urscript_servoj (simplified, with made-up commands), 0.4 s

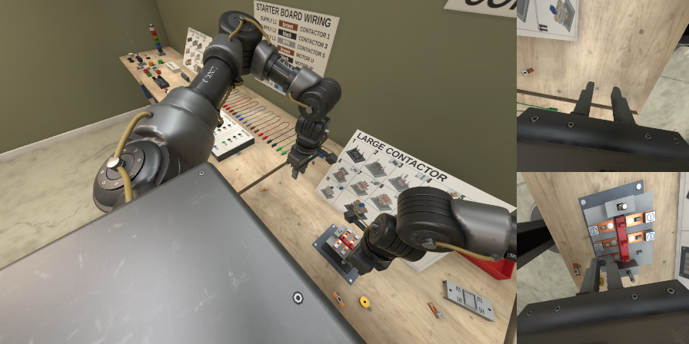R joints 96 0 -113 114 -66 -4 113, 386 -26 94, 0 0 -100, 100 -1 0, 12. L joints 106 39 -117 118 -69 3 -103, 461 272 153, 0 0 -100, -100 0 0, 30. Torso joints 823. Base. Head 51 51. Camera 97 59 652, 39 48 -78, 78 -63 0
right: servoj([1.6749, -0.0033, -1.9805, 1.9891, -1.1517, -0.0714, 1.9668])
right: rq_move(227)
left: servoj([1.8441, 0.6749, -2.0420, 2.0627, -1.2095, 0.0515, -1.7988])
left: rq_move(185)
set_torso([0.823])
set_base([0.000, 0.000, 0.0000])
set_head([0.8901, 0.8974])

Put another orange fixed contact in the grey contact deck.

right: servoj([1.6762, -0.0022, -1.9796, 1.9927, -1.1525, -0.0710, 1.9696])
right: rq_move(192)
left: servoj([1.8444, 0.6745, -2.0420, 2.0609, -1.2097, 0.0529, -1.8001])
set_base([0.000, 0.000, 0.0002])
